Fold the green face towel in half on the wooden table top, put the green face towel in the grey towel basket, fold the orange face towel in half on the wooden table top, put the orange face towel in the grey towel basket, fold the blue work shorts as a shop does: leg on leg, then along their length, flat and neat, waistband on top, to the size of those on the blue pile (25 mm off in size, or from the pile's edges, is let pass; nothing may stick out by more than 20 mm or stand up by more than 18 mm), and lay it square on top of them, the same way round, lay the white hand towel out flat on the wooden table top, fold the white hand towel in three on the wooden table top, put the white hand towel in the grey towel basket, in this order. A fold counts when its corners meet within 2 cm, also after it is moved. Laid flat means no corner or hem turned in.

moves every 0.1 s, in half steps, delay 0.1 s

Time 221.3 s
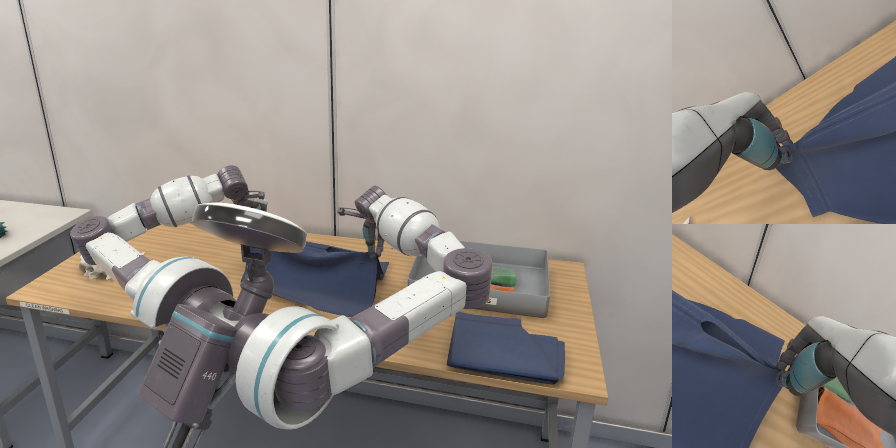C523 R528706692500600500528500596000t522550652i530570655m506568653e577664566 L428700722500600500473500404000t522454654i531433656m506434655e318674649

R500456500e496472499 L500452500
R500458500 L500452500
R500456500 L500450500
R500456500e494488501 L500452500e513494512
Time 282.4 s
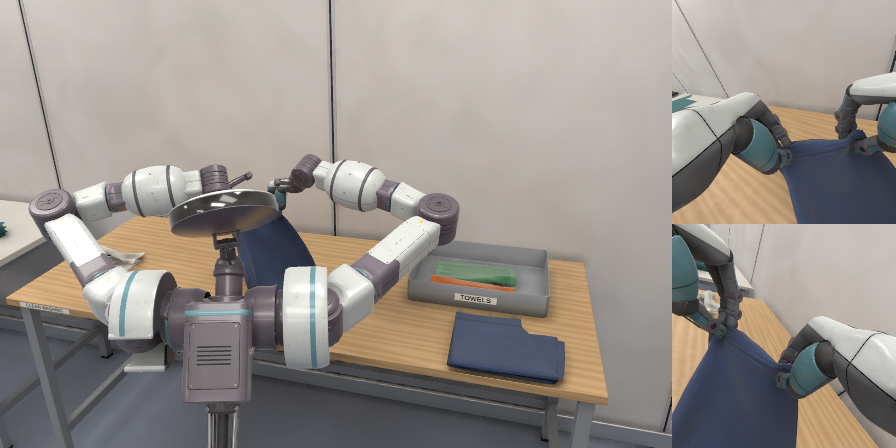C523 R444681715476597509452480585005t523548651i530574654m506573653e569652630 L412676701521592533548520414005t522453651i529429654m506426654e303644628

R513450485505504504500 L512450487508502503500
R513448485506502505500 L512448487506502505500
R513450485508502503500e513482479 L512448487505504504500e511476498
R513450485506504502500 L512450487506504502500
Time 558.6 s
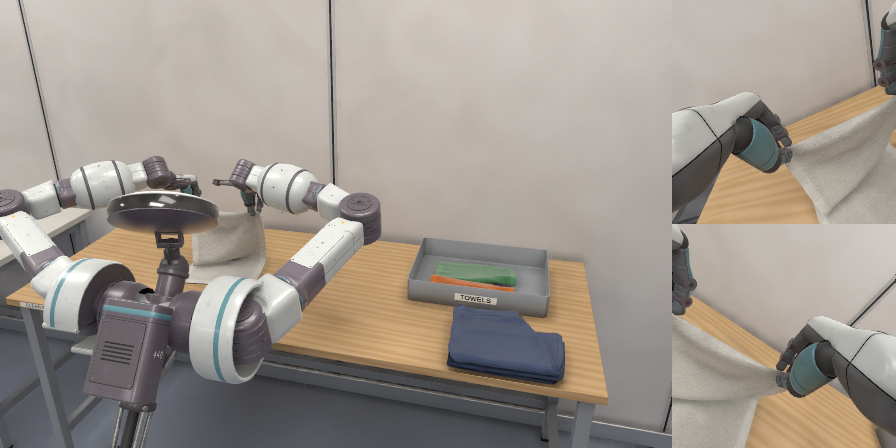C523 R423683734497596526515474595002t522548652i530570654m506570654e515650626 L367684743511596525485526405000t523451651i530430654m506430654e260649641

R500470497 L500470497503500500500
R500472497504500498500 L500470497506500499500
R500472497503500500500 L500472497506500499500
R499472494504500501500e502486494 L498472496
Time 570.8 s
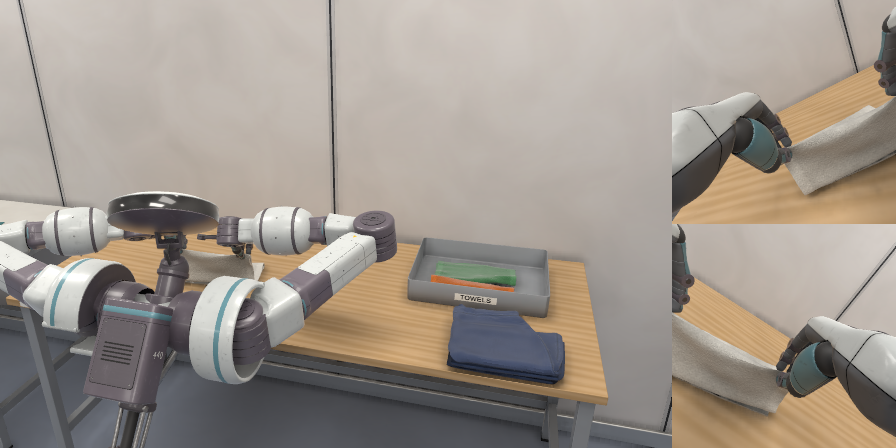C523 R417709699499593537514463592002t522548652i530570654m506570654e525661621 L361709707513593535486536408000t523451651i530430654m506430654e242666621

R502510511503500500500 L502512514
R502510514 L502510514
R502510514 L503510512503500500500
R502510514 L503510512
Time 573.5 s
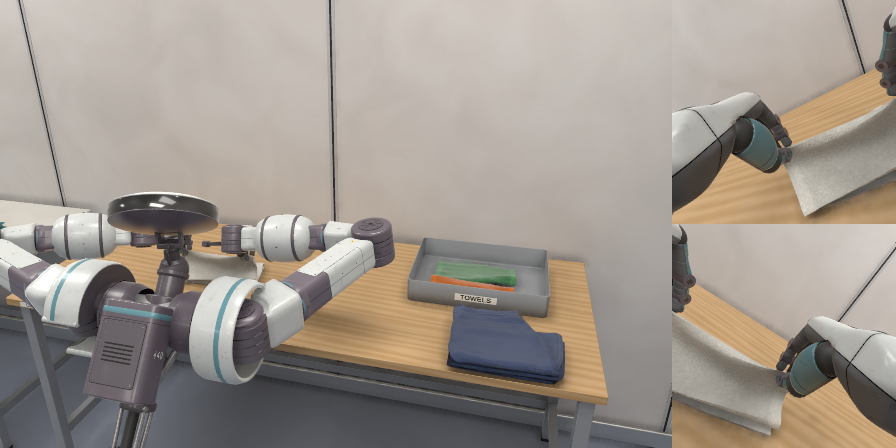C523 R418716710500590544514457589002t522548652i530570654m506570654e523667623 L362716718513590541486543411000t523451651i530430654m506430654e244668626

R502506511 L502506511506500499500
R501508508504500501500 L502506511
R501508508506500499500 L502508511503500500500
R503508510 L502508511506500499500
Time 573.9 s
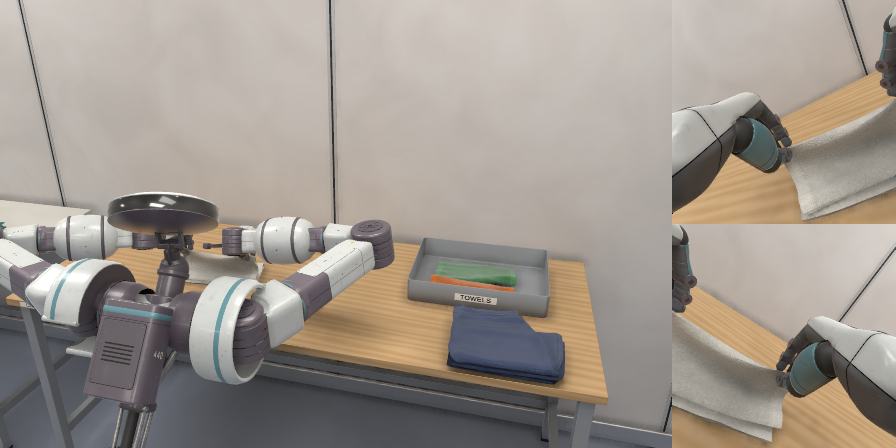C523 R418717712500589546514455588002t522548652i530570654m506570654e523668623 L363717720514589544486546412000t523451651i530430654m506430654e245668627

R502506511506500499500 L502508511506500499500
R500506510 L500506510506500499500
R501508508506500499500e499502502 L500508510506500499500
R501508508506500499500 L502508511506502499500
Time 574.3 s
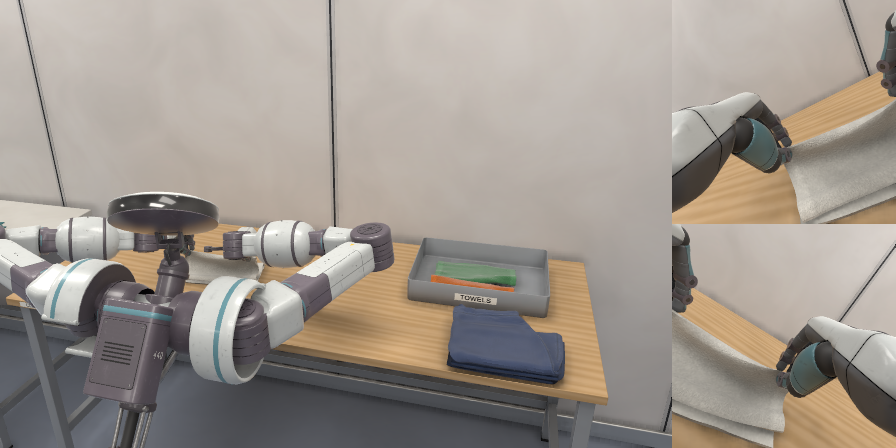C523 R419719714501587549514451586002t522548652i530570654m506570654e523671624 L363719723514587547487549414000t523451651i530430654m506430654e246669628

R501508508506500499500 L502510511504502498500
R501508508 L502510511504500498500
R503508510506500499500 L501510508506500499500
R503508510 L501510508506500499500
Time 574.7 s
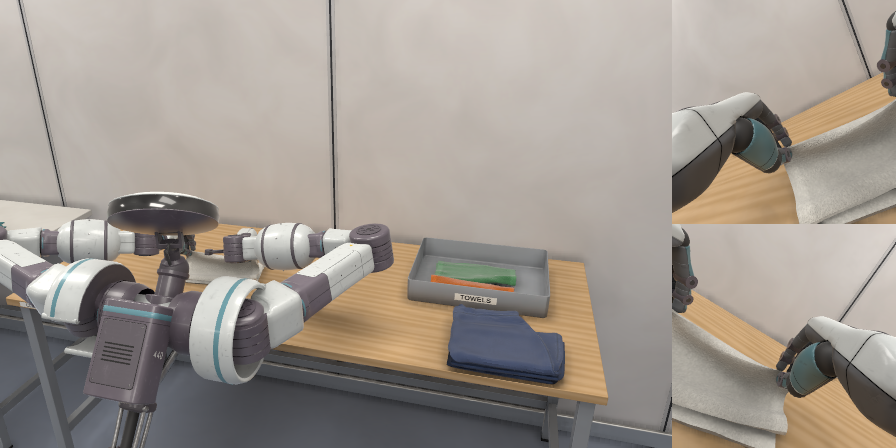C523 R419720716501586552514449585002t522549651i530571654m506570654e523671624 L363720725516586549486551415000t523451651i530430654m506430654e246670629

R501510508506502499500 L501510508506500499500
R501508508 L501510508
R500508507504500498500 L501508508503500500500
R501506506 L501506506503500500500
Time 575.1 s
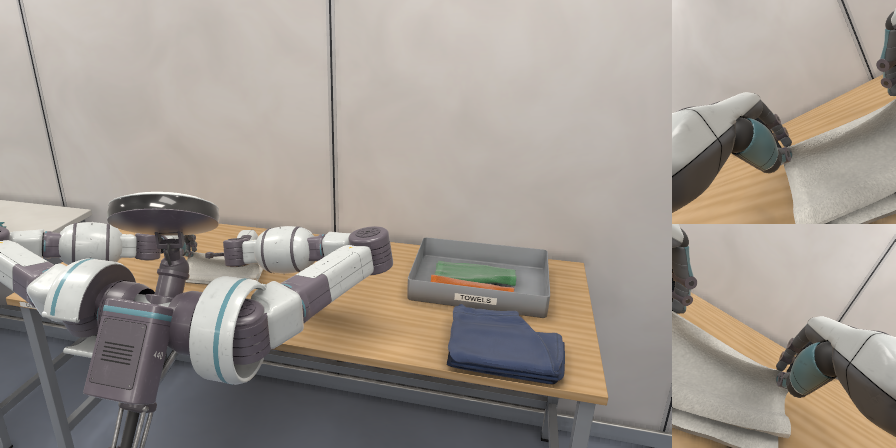C523 R419722718502584555514446583002t522549651i530571654m506570654e522674625 L363723727516584553487555417000t523450651i530430654m506430654e247671630

R500506503503500500500 L500504503503500500500
R502502501
hold
hold
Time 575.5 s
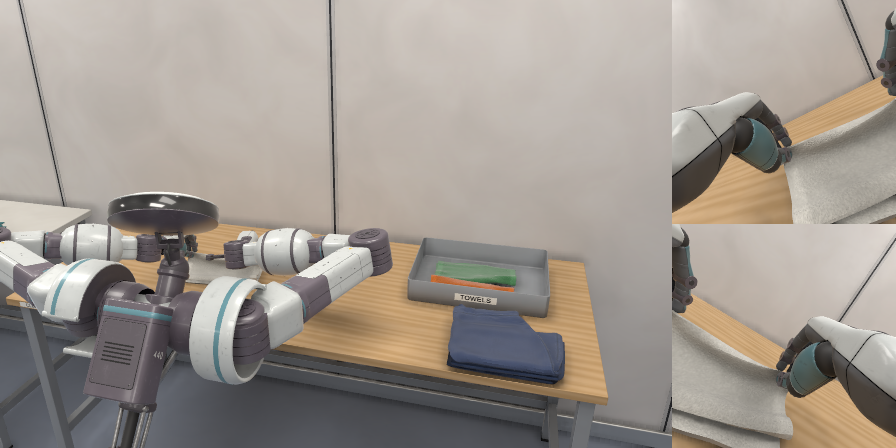C523 R419723719503583556514444582002t522549651i530571654m506570654e522675625 L364723728516583554487556418000t523450651i530430654m506430654e247671631

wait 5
R500498497 L500498497
R499496494499500502500 L499494494499500502500
R497492490497500500500e501486498 L497490490497500500500
R498488486497500500500 L497488488497502500500
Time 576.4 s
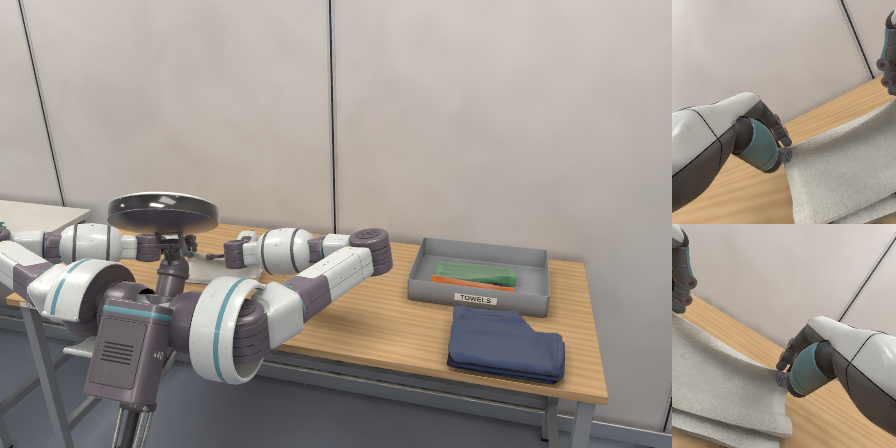C523 R419722718502583556514444582002t522549651i530571654m506570654e522675625 L364723727516583553487555418000t523450651i530430654m506430654e247671630

R496488485497500500500 L498488486497502500500
R497490483496502499500 L499490484497500500500
R498490486496502499500 L498488486497500500500
R498490486496500502500 L498490486496500502500
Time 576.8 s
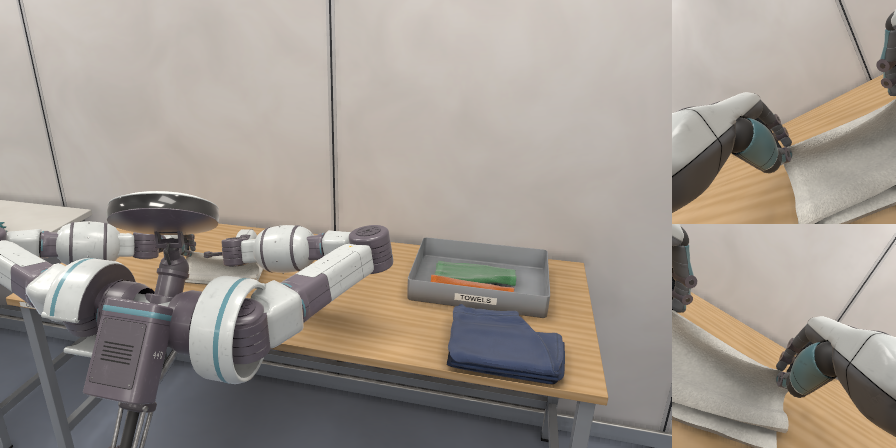C523 R419720715502584554514446583002t522549651i530571654m506570654e522672624 L363721725516584552486554417000t523450651i530430654m506430654e246670628

R498490486496500502500 L495488486496500502500
R497490483 L498490486496500499500
R495490484496500499500e500486500 L496490485496500499500
R496492485e501484498 L496492485
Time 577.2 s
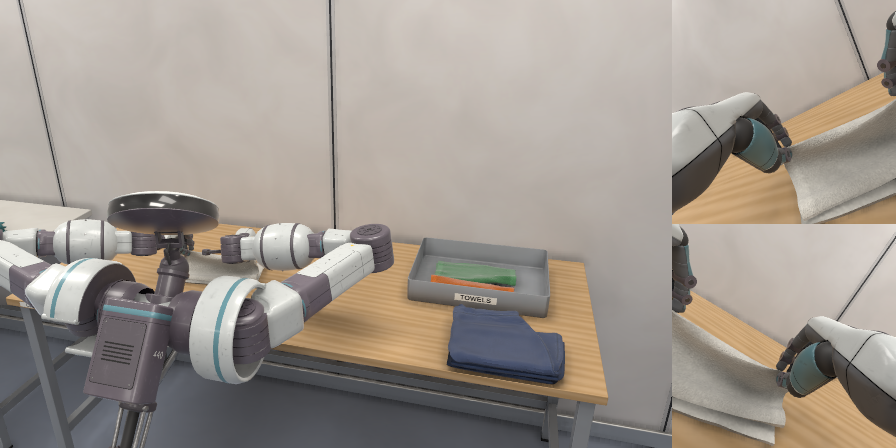C523 R418718711502586552515449584002t522549651i530571654m506570654e523671624 L362718721516586549486551415000t523451651i530430654m506430654e244669627

R496492485496500499500 L498492486496500502500
R497492483494500501500 L498492486496500502500
R497492483 L498492486494500501500
R496492485496500502500 L498492486494500501500
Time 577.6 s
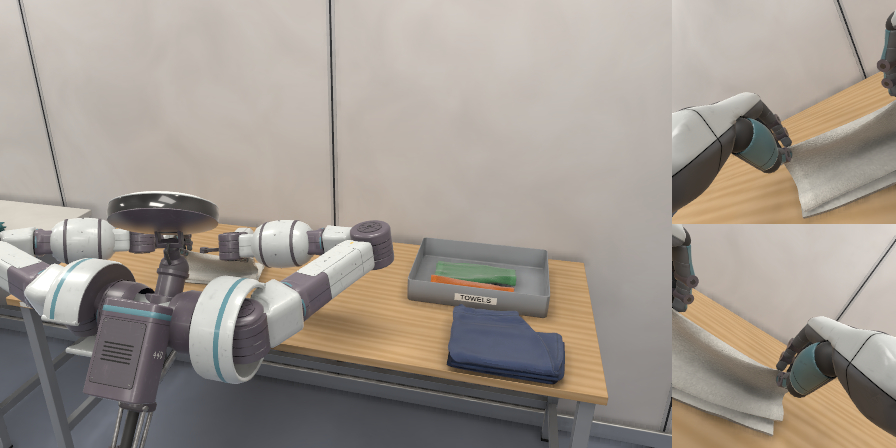C523 R418717708502587549515452586002t522549651i530571654m506570654e523669624 L362717718515587547485549414000t523451651i530430654m506430654e243669625

R496492485494498501500 L498492486494498501500
R496494485494498501500 L496494485
R498494486 L497494488496498502500
R498496486496500499500e501486498 L497496490494500501500
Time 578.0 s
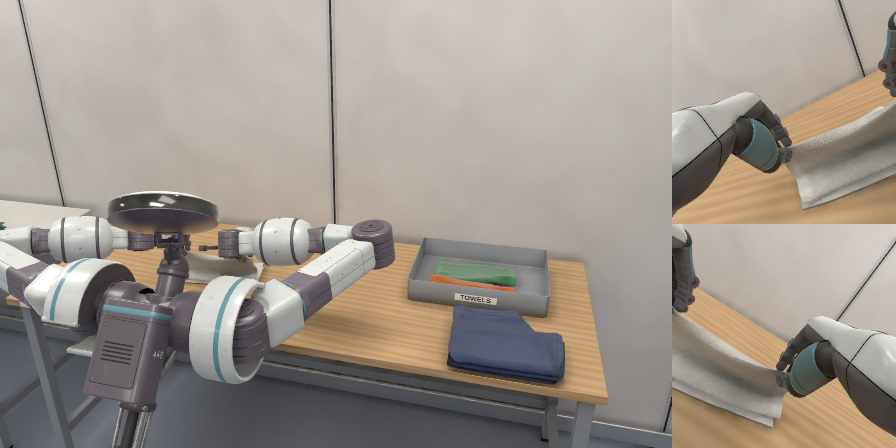C523 R417715705500589546514454588002t522548652i530570654m506570654e524668623 L361715715514589544486546412000t523451651i530430654m506430654e243668624

R498496489 L499496492
R498498493497500500500
L500498497
hold
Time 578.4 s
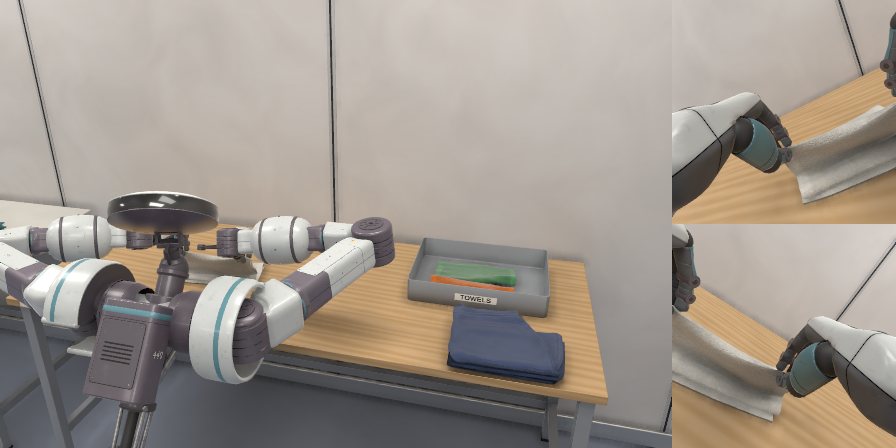C523 R416714703501590545514456589002t522548652i530570654m506570654e524666623 L361715713514590542486544411000t523451651i530430654m506430654e242668623

hold
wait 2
R500496497 L500498497
R500492497 L498494496497500500500
R499488494497500500500 L498488493
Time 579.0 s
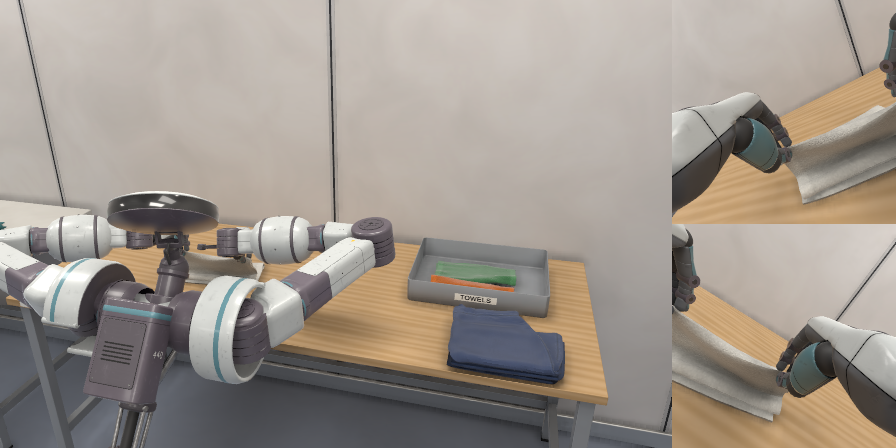C523 R416714703500590544514456589002t522548652i530570654m506570654e524666623 L361715713514590542486544411000t523451651i530430654m506430654e242668623

R498486493494500501500 L499486492497500500500
R498484493 L498486489496502502500
R498484493497502500500 L497486490494502501500
R499486492494502501500 L497484490
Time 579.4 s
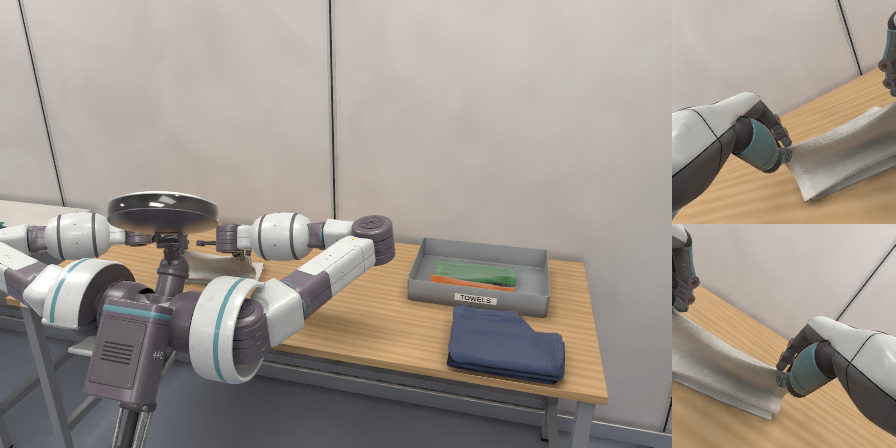C523 R416711701500591542515458590002t522548652i530570654m506570654e524664622 L360712711514591540485542410000t523451651i530430654m506430654e241667622

R497486490 L497484490497500500500
R497486490496500499500 L497486488494500501500
R497486490497500500500e498486499 L495486489494502501500
R497486490496500502500e497480498 L495484489
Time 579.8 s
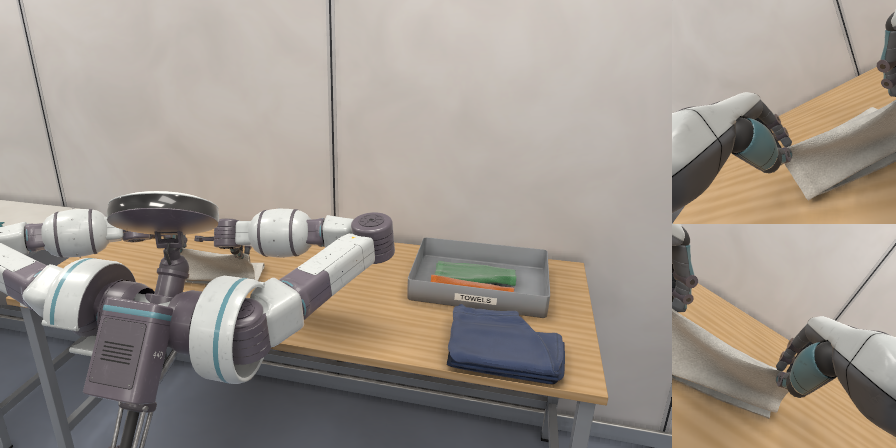C523 R415709699500592539515461591002t522548652i530570654m506570654e523662622 L360709709514592537485539409000t523451651i530430654m506430654e241667620

R497484490e500486497 L495484489497500500500
R497482488496500499500 L497484488496498502500
R497484488 L497484488
R495484486497498500500 L497484488497498500500
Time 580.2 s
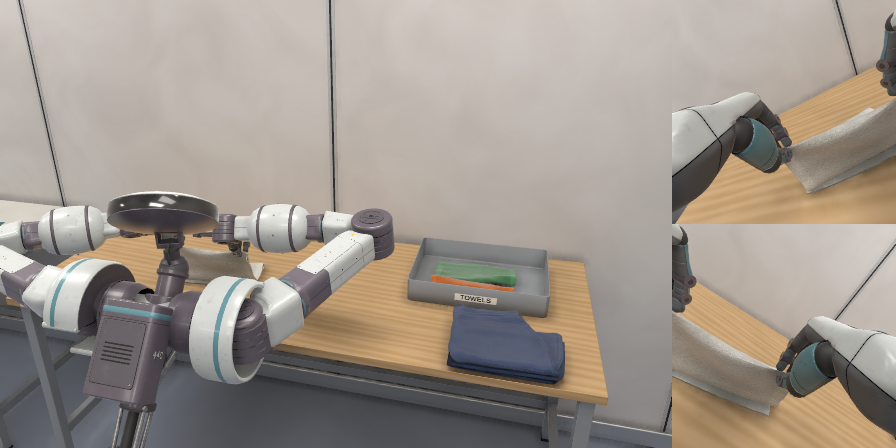C523 R415705697499593537516463592002t522548652i530570654m506570654e523659622 L359706707513593535484536408000t523451651i530430654m506430654e240666619

R495488489497498500500 L494488488497498500500
R497492490 L497492490
R498500493497500500500 L498498493497500500500
R499508494 L499508494
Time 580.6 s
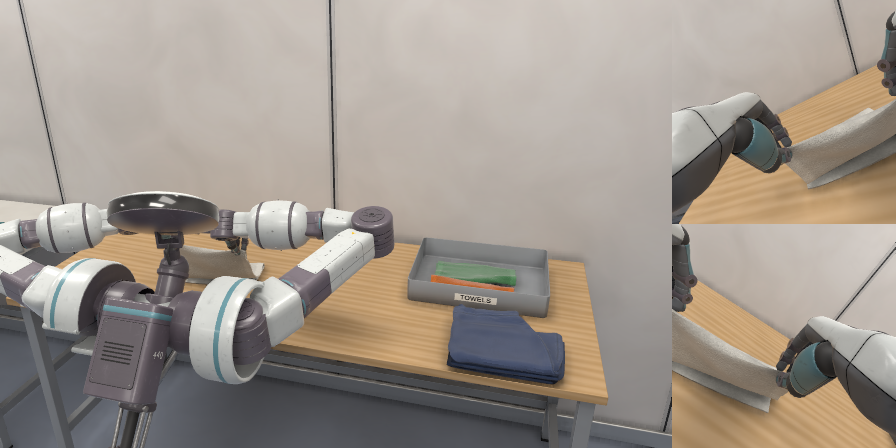C523 R414703695499593536515465592002t522548652i530570654m506570654e523658622 L358703704512594533485535407000t523451651i530430654m506430654e239666618

R501516496 L500516497
R501520498 L501520498
R500518503e499504502 L500518503503500500500
R501516508503500500500 L501516508
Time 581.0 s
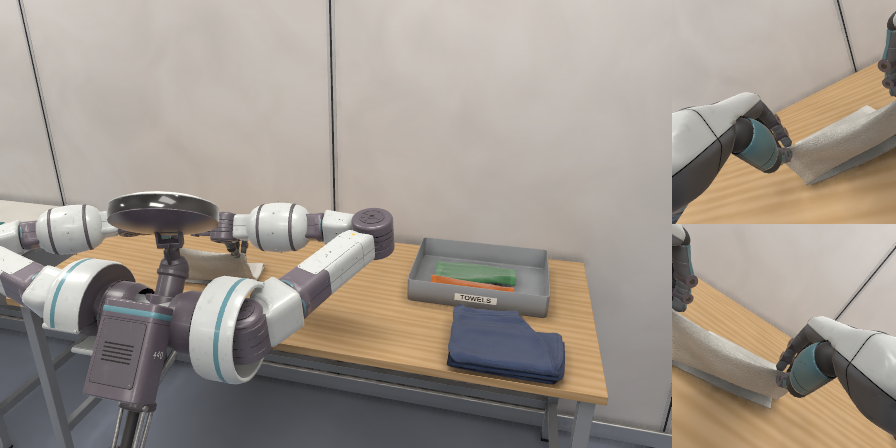C523 R414706694499594535515466593002t522548652i530570654m506570654e524660622 L358706703512594532485534407000t523451651i530430654m506430654e239667618

R502512511 L502514511
R503514512 L502514514
R504514515502500501500 L504512515503500500500
R504512515503500500500 L505512514
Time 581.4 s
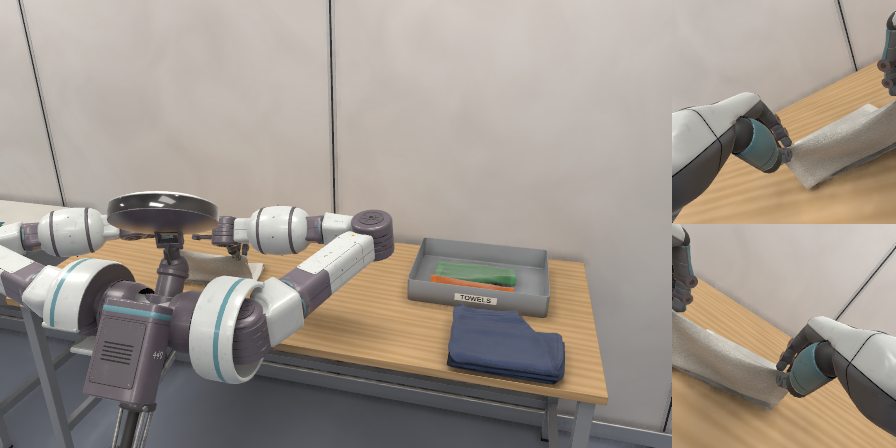C523 R414708695499593536515465592002t522548652i530570654m506570654e523661622 L358709705513593533485535407000t523451651i530430654m506430654e240667619

R503510512 L503512512503500500500e506506509
R503510512503500500500 L503510512503500500500e504506508
R503512512504500501500 L502512514503500500500e502506507
R503512512 L504510515504500498500
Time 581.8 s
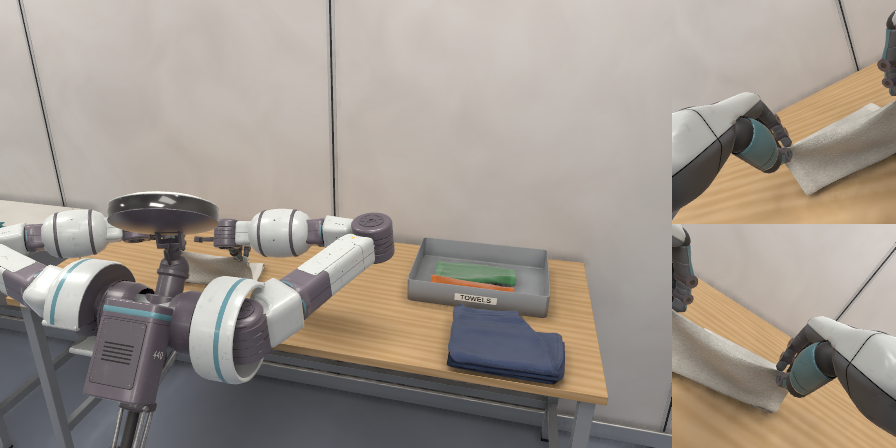C523 R415711698499593537515463592002t522548652i530570654m506570654e523663622 L359711708513593535485537408000t523451651i530430654m506430654e241667620

R503512512503500500500 L502510514
R503510512e496502502 L503510512503500500500
R503510512503500500500e500500500 L503510512504502501500
R503508512503500500500 L503510512
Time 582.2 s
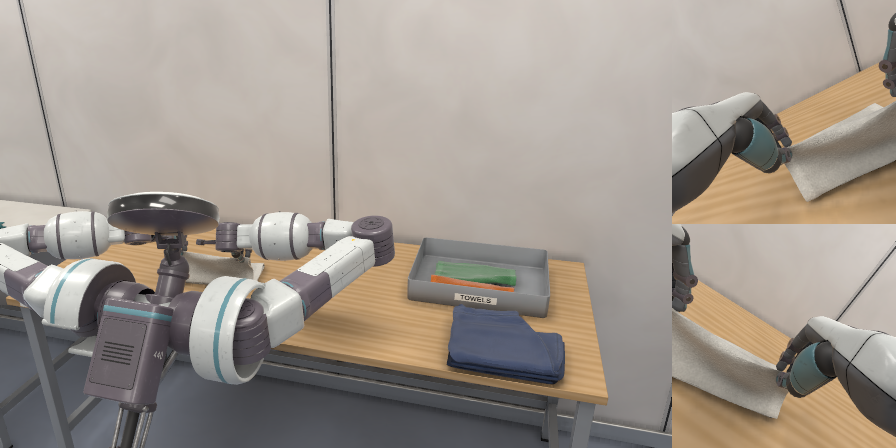C523 R416713701499592539515461591002t522548652i530570654m506570654e523665623 L360713711513592537486539409000t523451651i530430654m506430654e242668622

R503508510503500500500 L503508512503500500500
R502506507 L503506510
R504504505 L501504506
R502502504 L500502503
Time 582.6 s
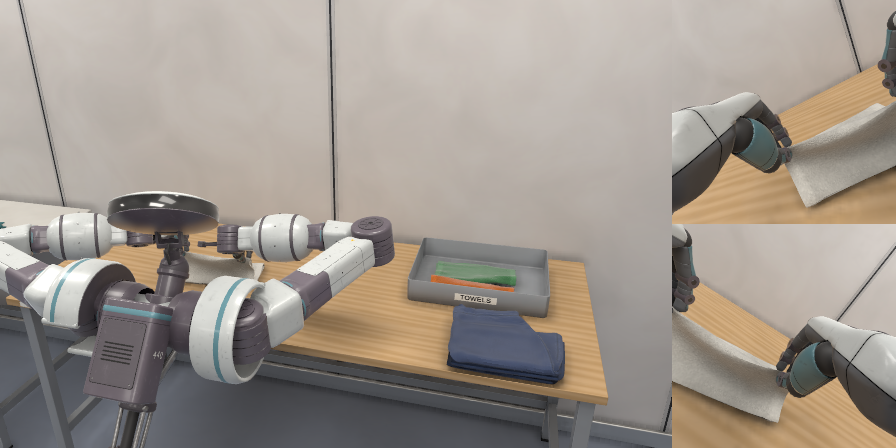C523 R416715704500591541515460590002t522548652i530570654m506570654e523666623 L361715714513591539485540410000t523451651i530430654m506430654e242668623

hold
hold
hold
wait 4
R502500501503500500500 L502502501
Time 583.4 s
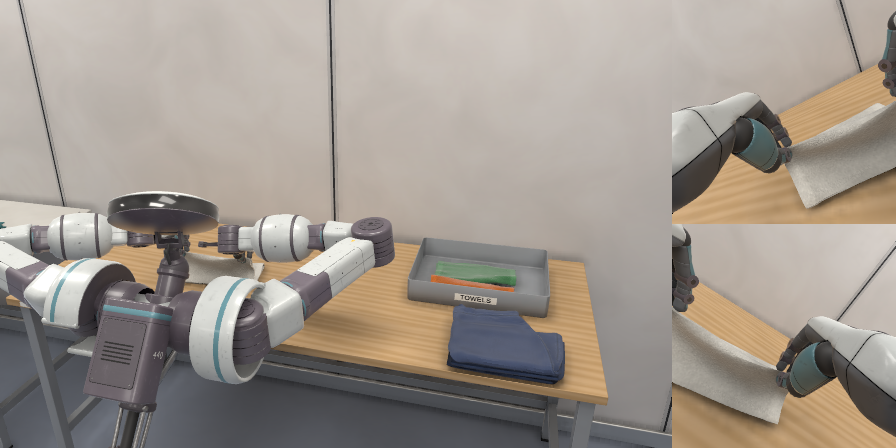C523 R416715704500591541515460590002t522548652i530570654m506570654e523666623 L361715714513591539485541410000t523451651i530430654m506430654e243668624

R500502503 L502504504503500500500
R501506506503502500500 L501506508
R501510508504500498500 L503508510506500499500
R503510510506500499500 L502508511506500499500
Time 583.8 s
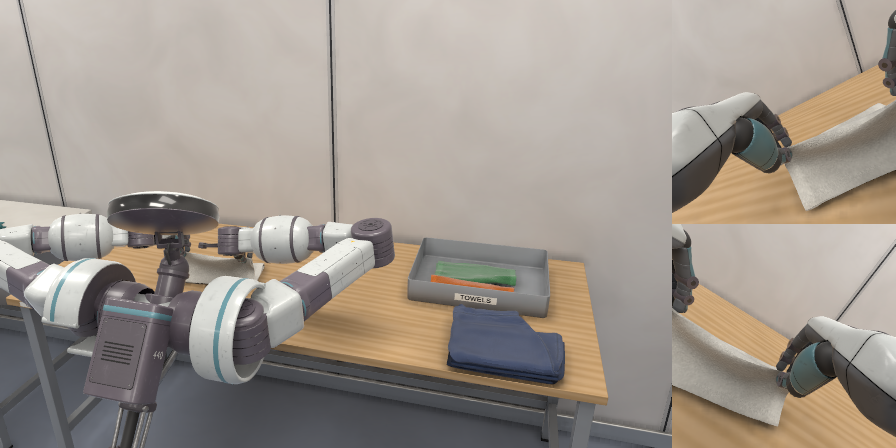C523 R417716705500591542515458590002t522548652i530570654m506570654e523667623 L361716715514591540485542410000t523451651i530430654m506430654e243668624

R503510510506500499500 L503510510506500499500
R502510507506500499500 L503508510506500499500
R501510508506500499500 L503508510506500499500
R503508510506500499500 L502508511504500498500
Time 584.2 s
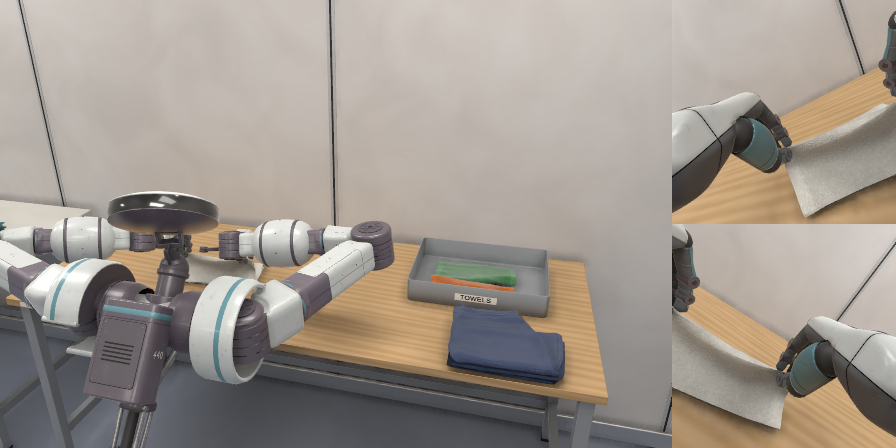C523 R417718707501589546515454588002t522548652i530570654m506570654e523669623 L362718718514589544486546412000t523451651i530430654m506430654e243668625

R503508510506500499500 L502510511504500498500
R502508507506500499500e496502502 L502510511506500499500
R502510507506500499500 L503510510506500499500
R501508508506500499500 L503508510506502499500
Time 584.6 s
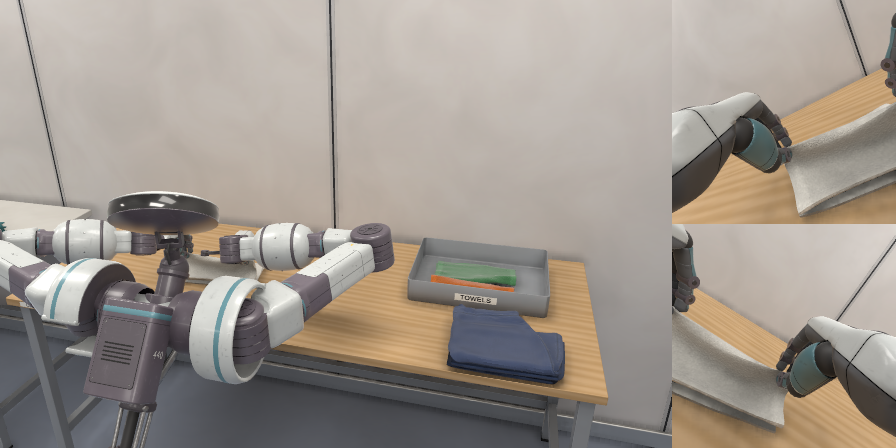C523 R418719709501587550515451586002t522548652i530570654m506570654e523671624 L362720720515587547486549414000t523451651i530430654m506430654e244669626

R501510508506500499500 L503510510506502499500
R501510508506500499500 L503510510507500500500
R503510510506502499500 L501512508507500498500
R503508510506502499500 L501510508507500498500
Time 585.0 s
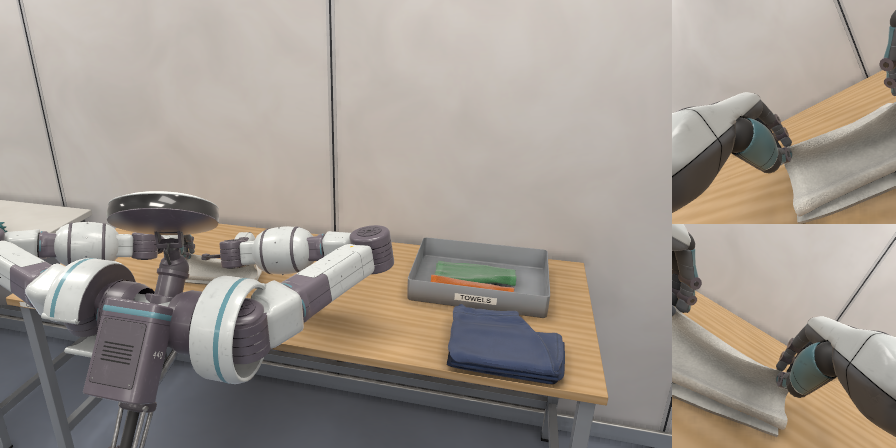C523 R418721711502585553514447584002t522549652i530570654m506570654e523672624 L363722722516585550485552416000t523451651i530430654m506430654e245670627

R501508508506500499500 L500510510506500499500
R501508506506500499500 L501510508506500499500
R504508505506500499500 L501508508506502499500
R502506504506500499500 L501506506
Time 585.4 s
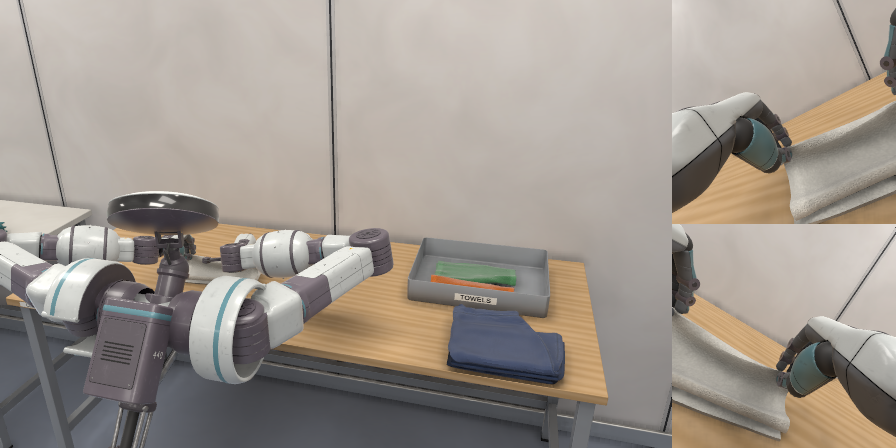C523 R418723712503583556514444582002t522549651i530571654m506570654e522675624 L363724724517583554486556418000t523450651i530430654m506430654e245671628

R500504503 L499504504503500500500
R499502502
hold
hold
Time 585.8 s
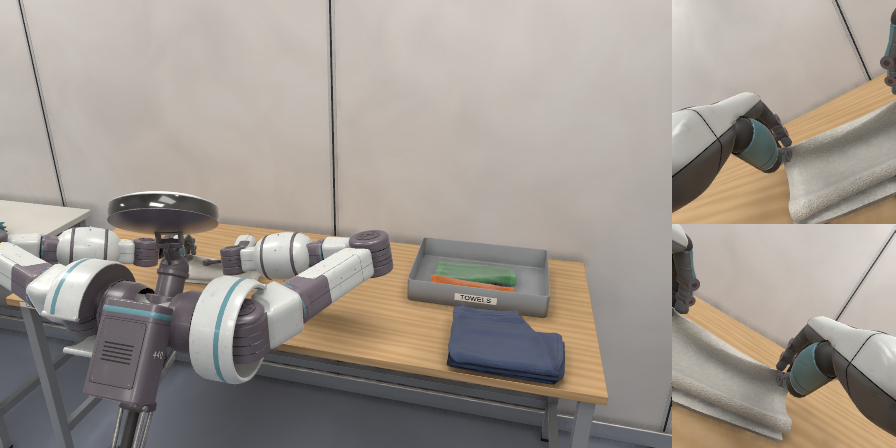C523 R419724713503582558514443581002t522549651i530571654m506570654e522676625 L363725725517582555486557419000t523450651i530430654m506430654e246671629

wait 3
R500502503 L502502501
R502504504e496496502 L502504504
R501508506503500500500 L502508507503500500500
R501508508 L501510508503498500500
R501510508503498500500 L501510508503498500500
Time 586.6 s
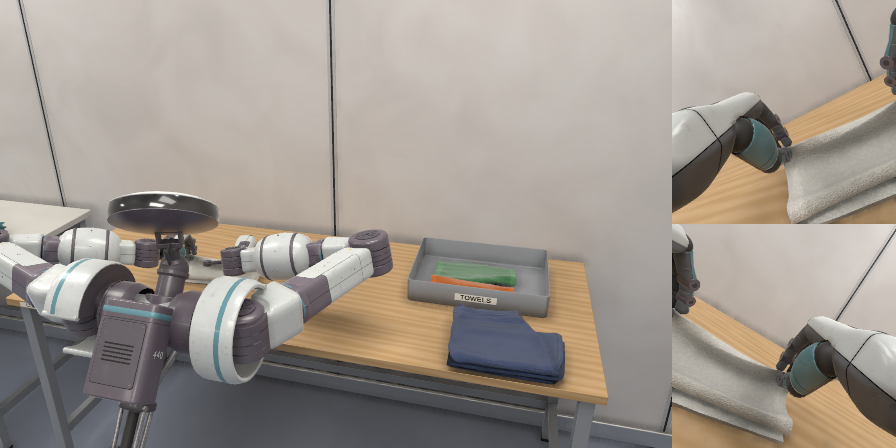C523 R419725714503581558514442580002t522549651i530571654m506570654e522676625 L363726726517581556486558420000t523450651i530430654m506430654e246672629

R503508510503498500500 L501510508503498500500
R503510510504500501500 L501510508504500501500
R501510508504500501500 L501510508506500499500
R501508508504498498500 L501510508
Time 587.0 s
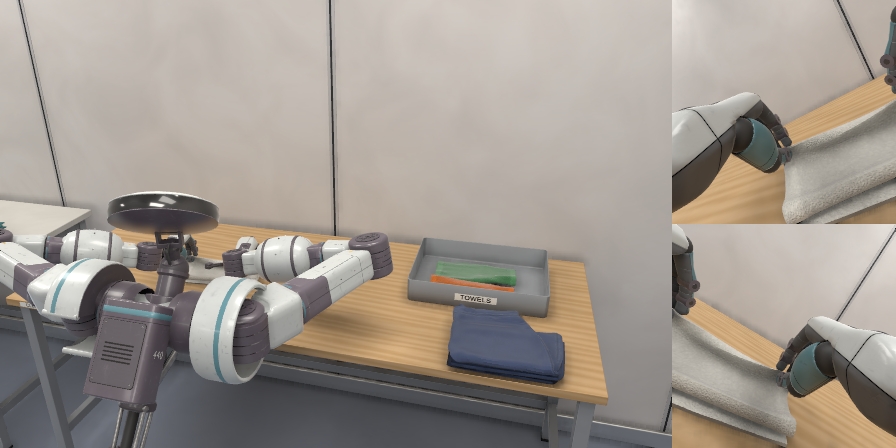C523 R419726716503580560514440579002t522549651i530571654m506570654e522678625 L364728728517580558486560421000t523450651i530430654m506430654e247672631

R501508506 L500508507501498498500
R501506506 L501504506
R500504503502500501500 L500504503
L502502501502500501500
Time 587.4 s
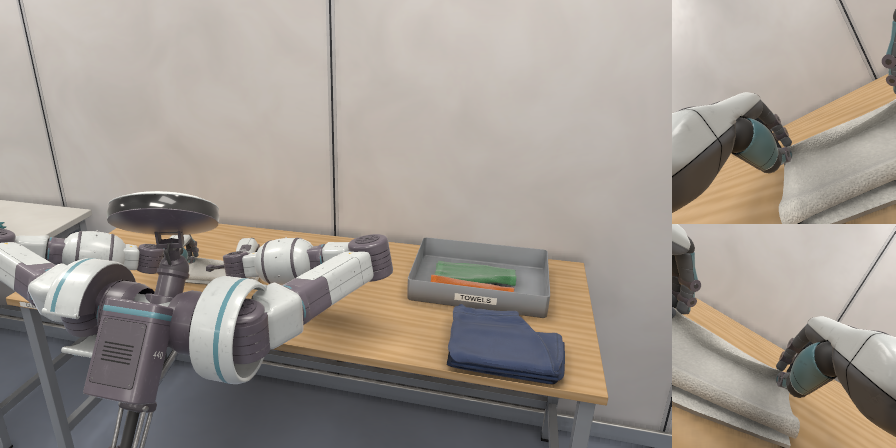C523 R419728718503579561512439578002t522549651i530571654m506570654e522679625 L364729729517579559488561422000t523450651i530430654m506430654e248673632

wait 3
Ri499492498 Lt500493498i499508498
R499500502t500504499i499495498m500498499 Lt499497499i499505499m500501499
R500498503t499496501i500501500m500503500e499492502 L499500502t499505501i500499500m500497500
R500498503t499493502i500504500m500504501 L500498503t499507501i500496500m500495500
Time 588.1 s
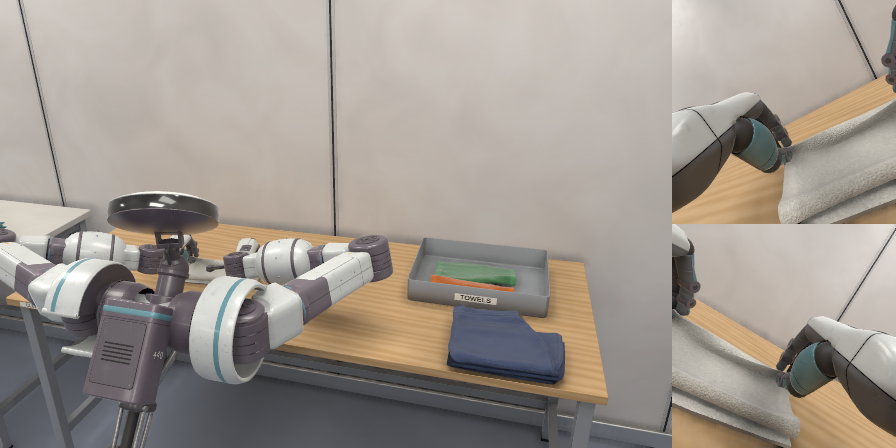C523 R419728718503579562513438578002t522548652i530571654m506570654e522680625 L364729729516579559487561422000t523451652i530430654m506430654e248673633

R500496503t499492502m500504501 L499496504t499508502
R501496506t500491501i500506500m500505500 L501494506t499508501i500494500m500495500
R501496506t500497500i500503500m500502500 L501496506t500504500i500497500
R501496506t500496500i500505500m500505500 L502496504t500505500i500494500m500495500
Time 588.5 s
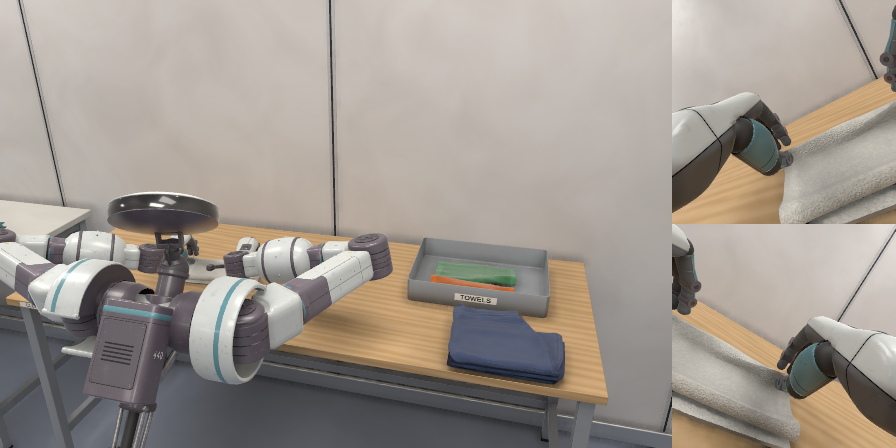C523 R419727718503579562513438578014t521541653i530575654m506575655e522679625 L364729730516579559488561422013t521459653i530426654m506425654e248673633

R501496506t500499500i500501500m500502500 L501496506t500502500i500498500m500498500
R501496506t500496500i500504500m500505500 L501496506t500505500i500495500m500496500
Rt500498500i500502500m500502500 L501496506t500503500i500498500
R502496504t500495500i500505500m500505500 L501496506t500506500i500494500m500494500
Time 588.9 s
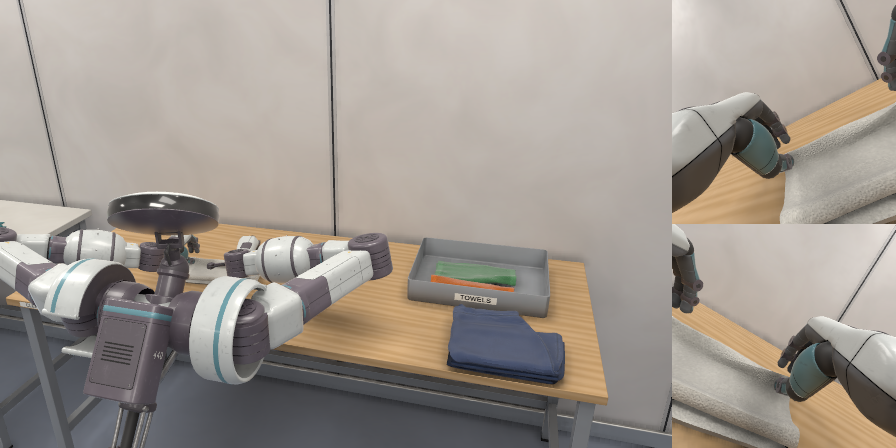C523 R420726720503579562513438578021t521538653i530578654m506579654e522678625 L364728731516579559487561422021t521463653i530421654m506421654e249672633

R501494506t500498500i500502500m500501500 L501494506t500502500i500498500m500497500
R501490506t500495500i500504500m500504500 L500490503t500505500i500495500m500495500
R500486503t500495500i500505500m500504500 L500486503
R502480501i500504500e501482498 L500482500i500497500e498502496
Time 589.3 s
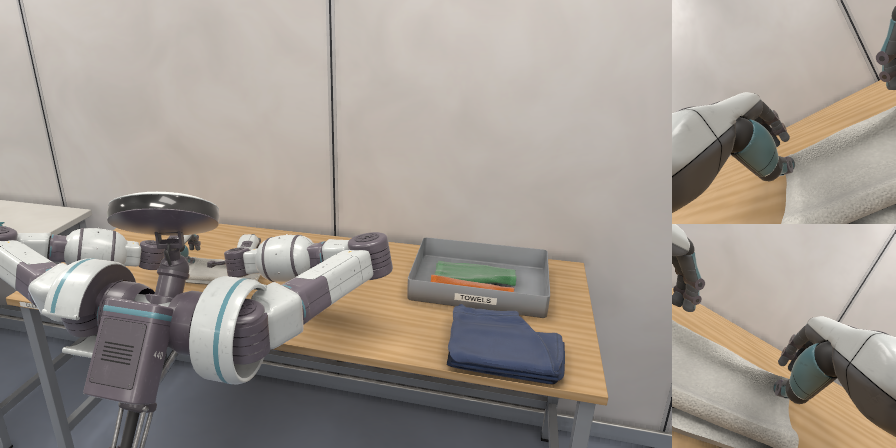C523 R420725721503579562513438578029t521534653i530583654m506583654e522678625 L364727732516579560487562422031t521467653i530417654m506416654e249672634

R500476500 L500476500
R500472500m500501500 L500474500
R500476500 L500472500
R500476500 L500478500
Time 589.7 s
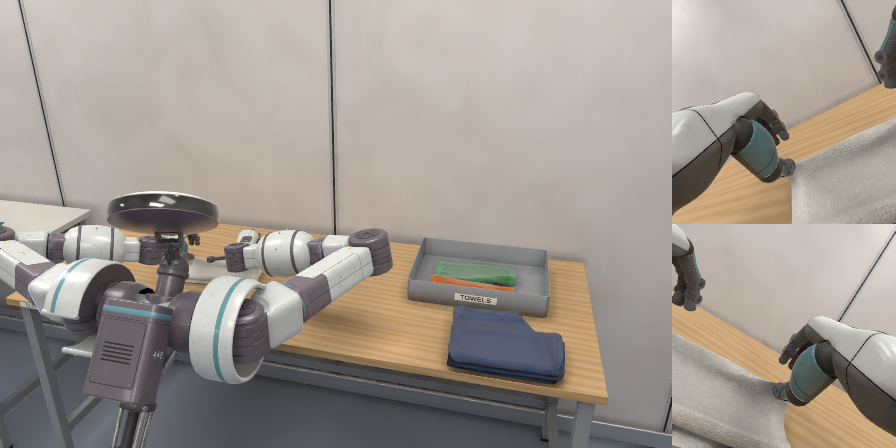C523 R420721721503579562513438578037t521529653i530586654m506586654e522675625 L364722732516579559488561422036t521470653i530414654m506414654e249671633

R500482500 L500482500
hold
hold
hold
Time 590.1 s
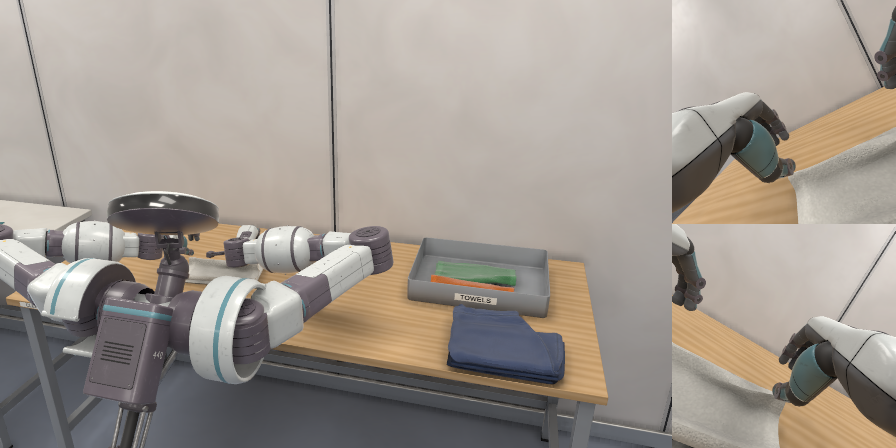C523 R420717721503579562513438578037t521529653i530586654m506587654e522673624 L364718732516579560487562422036t521470653i530414654m506414654e248670632

hold
R500500500494500501500e500486500 L500500500494500501500t500501500i500499500m500499500
R501500498487500501500t501499500i500501500m500501500 L502500501487500501500t500502500i500498500m500498500
R501500496479500502500 L502500501480500503500
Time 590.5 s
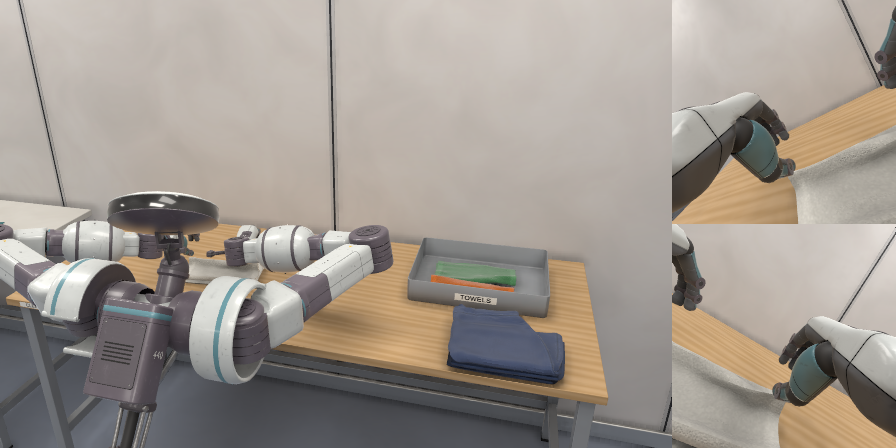C523 R420717721503580560513440579037t521529653i530586654m506587654e522672625 L364719732516580557487559421037t521471653i530413654m506413654e248670632

R501504496473500503500 L503504500474500506500t500502500i500498500m500498500
R502506497470500503500e494474501 L504508498471500506500
R502508497470502503500t500499500i500501500m500501500 L503510500471500506500t501502500i500498500m500498500
R501512496470502503500 L502512501471500506500i500499500
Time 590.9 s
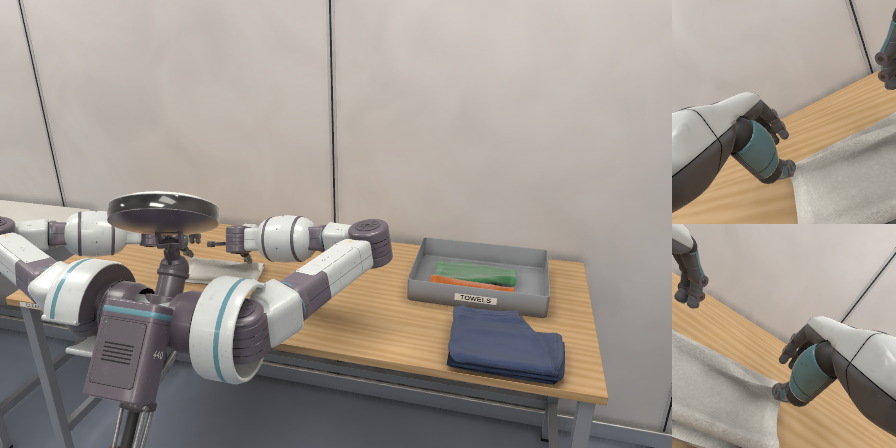C523 R420718719501590544514456589039t521528653i530587654m506588654e522668624 L365720732513590542486543411041t521472653i530411654m506411654e250666634

R498516496470500503500 L502516501471500506500t500502500i500498500
R500516497470500503500e490486507 L502518501471498506500i500499500e519482521
R500518497470500503500e487486508 L502520501471498506500m500499500e523484522
R500522497473500503500 L503522500474500506500e523486522
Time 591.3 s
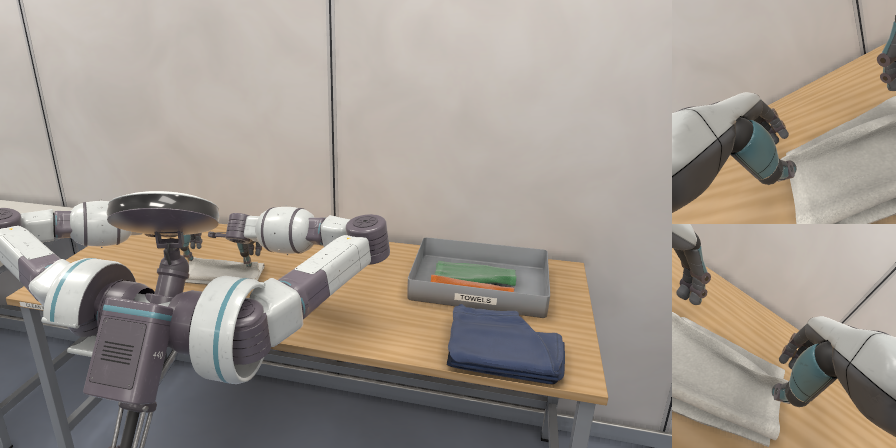C523 R420722718500597524515477596040t521528653i530588654m506588654e520665626 L365724731509597522485523404044t521474653i530409654m506410654e254661638

R498526499476500502500 L500526500476502505500
R500534497478500503500 L498534499479500505500
R498536496480500503500 L500536500480500503500
R498534493489500502500 L501534496486500502500
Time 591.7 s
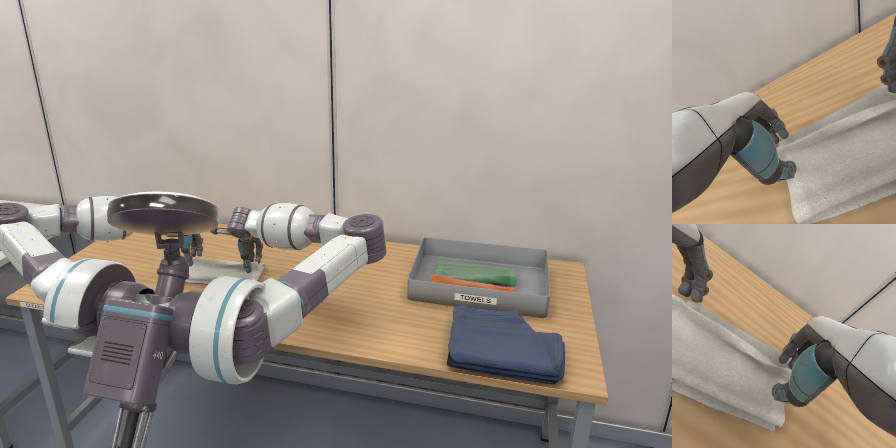C523 R420729716498600507516494599040t521528653i530588654m506588654e518666627 L365730730506600506484507401045t521474653i530409654m506409654e258658642

R497526490494500501500e499506502 L498526493
R498518489 L497518490
R498510489 L499512492500500500500
L499508494t500501500
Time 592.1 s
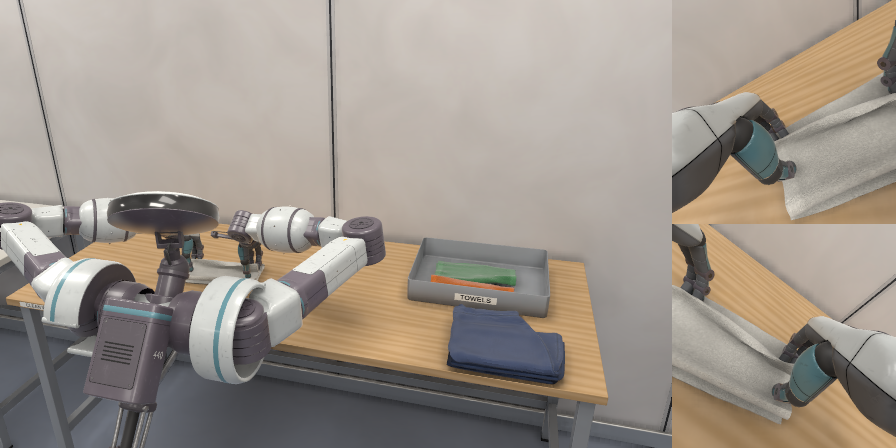C523 R419733714497600503516498599040t521528653i530588654m506588654e517668628 L365735728506600501484502401045t521474653i530409654m506409654e259659643

hold
Rt500499500 Lt500502501
hold
L500500500m500500501
R500498500 L499496502
R500494500 L500492503t500501500m500501500
